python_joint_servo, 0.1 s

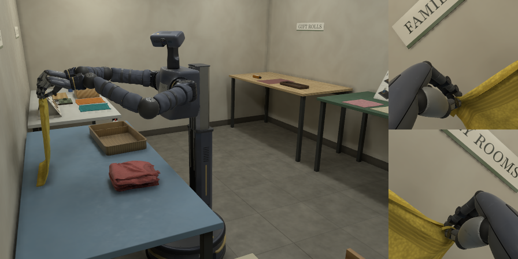R joints 97 26 -85 87 18 -58 76, 746 -59 426, 73 7 -68, 68 6 73, 0, tips 14 38 124, 22 51 126, 3 49 126, -12 47 122, -28 48 109. L joints 85 40 -66 92 22 -51 58, 747 179 427, 73 -7 -68, -68 7 -73, 0, tips 14 -40 124, 22 -53 126, 5 -53 126, -12 -47 122, -27 -49 109. Torso joints 694. Base. Camera 747 1815 724, -39 -87 -30, -91 42 -1
right.servo_j([1.693, 0.462, -1.477, 1.524, 0.323, -1.011, 1.329])
right.gripper.move(0.000)
right.move_thumb(0.014, 0.038, 0.124)
right.move_index(0.022, 0.051, 0.126)
right.move_middle(0.003, 0.049, 0.126)
right.move_ring(-0.012, 0.047, 0.122)
right.move_little(-0.028, 0.048, 0.109)
left.servo_j([1.477, 0.701, -1.160, 1.601, 0.384, -0.891, 1.012])
left.gripper.move(0.000)
left.move_thumb(0.014, -0.040, 0.124)
left.move_index(0.022, -0.053, 0.126)
left.move_middle(0.005, -0.053, 0.126)
left.move_ring(-0.012, -0.047, 0.122)
left.move_little(-0.027, -0.049, 0.109)
torso.move(0.694)
base.move(0.000, 0.000, 0.000)

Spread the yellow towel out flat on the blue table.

right.servo_j([1.685, 0.504, -1.497, 1.638, 0.330, -1.075, 1.360])
right.move_thumb(0.020, 0.078, 0.102)
right.move_index(0.019, 0.028, 0.114)
right.move_middle(0.005, 0.036, 0.119)
right.move_ring(-0.012, 0.048, 0.122)
left.servo_j([1.440, 0.755, -1.163, 1.714, 0.373, -0.937, 1.049])
left.move_thumb(0.021, -0.080, 0.102)
left.move_index(0.019, -0.029, 0.114)
left.move_middle(0.005, -0.040, 0.119)
